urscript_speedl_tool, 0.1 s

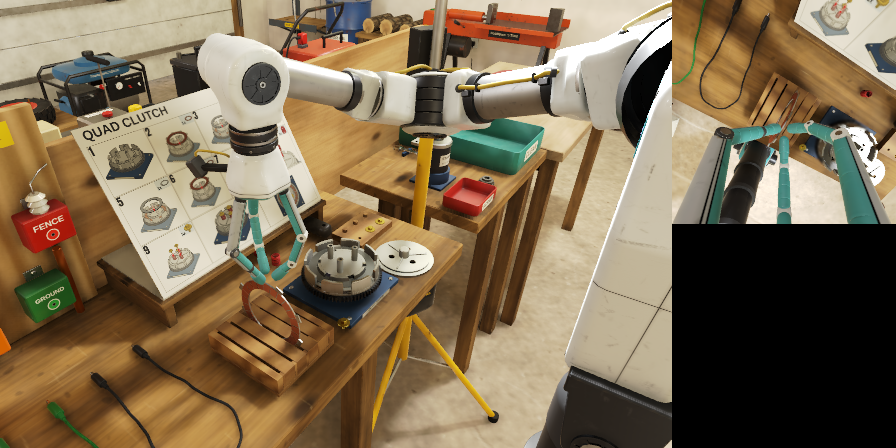R -102 448 558, 0 100 0, 60 0 80, 12, tips 0 -12 199, 10 6 199, -11 6 199. Base. Camera 591, 0 54 84, 100 0 0

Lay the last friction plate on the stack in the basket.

speedl(in_tool([-0.002, 0.006, 0.057, 0.00, 0.00, 0.00]), a=5)
rq_move(238)
set_thumb([0.000, 0.000, 0.000])
set_index([0.000, 0.000, 0.000])
set_middle([0.000, 0.000, 0.000])
set_base([0.000, 0.000, 0.00])
